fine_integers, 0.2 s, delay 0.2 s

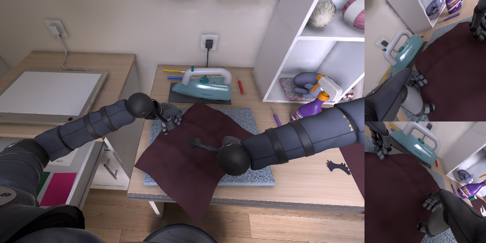R 423 -49 777, -1 0 -100, 99 -15 -1, 40, tips 15 19 125, 21 74 126, 4 74 125, -12 75 121, -28 77 109. L 506 163 777, 0 0 -100, -90 44 0, 53, tips 15 -13 125, 21 -80 125, 4 -82 125, -13 -81 122, -27 -84 109. Base. Head 15 52. Camera 121 19 1335, 59 16 -79, 26 -97 0
42318,-4938,77744,-23769,-20459,110,3993,1470,1906,12458,2116,7363,12564,382,7435,12539,-1242,7486,12143,-2766,7700,10916,50589,16348,77720,16534,-26650,-8,5298,1470,-1278,12469,2122,-7996,12473,426,-8156,12515,-1271,-8123,12184,-2710,-8356,10908,0,0,0,2603,9091

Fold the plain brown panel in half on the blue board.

44533,-4909,77428,-21675,-22656,166,4382,1506,1952,12476,2109,7793,12635,424,7673,12582,-1237,7415,12137,-2761,7717,10915,48465,17627,77513,18940,-24964,-134,5287,1470,-1229,12479,2118,-8086,12575,326,-7965,12514,-1268,-8142,12186,-2715,-8371,10906,-1,0,6,2606,9091
